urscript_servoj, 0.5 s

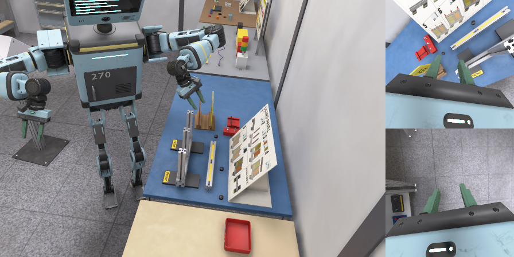R joints 94 74 -73 135 -118 102 74, 407 -386 230, 33 -34 -88, -36 -91 21, 48. L joints 139 55 -118 125 76 -97 77, 445 344 267, 27 46 -85, 25 -88 -40, 41. Torso joints 466. Base. Camera 1479 -177 1043, -70 34 -63, 39 92 6
servoj([1.6486, 1.2996, -1.2680, 2.3485, -2.0595, 1.7722, 1.3002]) # right
rq_move(145) # right
servoj([2.4219, 0.9559, -2.0638, 2.1799, 1.3281, -1.6895, 1.3372]) # left
rq_move(160) # left
set_torso([0.466])
set_base([0.000, 0.000, 0.0000])

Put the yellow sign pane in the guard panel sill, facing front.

servoj([1.6621, 1.3014, -1.2632, 2.3527, -2.0504, 1.7799, 1.2998]) # right
servoj([2.5743, 1.5688, -2.0848, 2.2498, 1.4662, -1.7192, 0.4381]) # left
set_torso([0.463])
set_base([0.000, 0.000, 0.0001])
